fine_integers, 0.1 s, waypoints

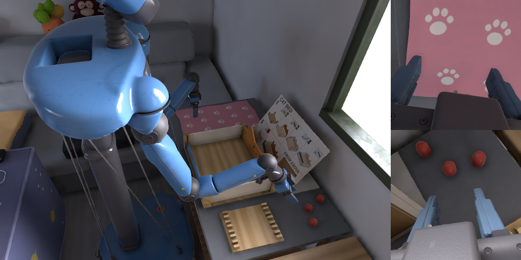R 622 -313 110, 57 -24 -79, -38 -92 0, 50. L 378 426 51, 0 0 -100, 0 -100 0, 94. Base. Camera 55 -866 1082, 19 72 -67, 97 -25 0
62223,-31348,10971,27995,-5556,9622,5041,37788,42646,5114,-31393,-18,-72,9400,0,0,0

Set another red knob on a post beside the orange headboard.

69668,-33353,10105,28694,-3149,10428,5041,37823,42682,5030,-31394,-18,-69,9400,-16,50,4
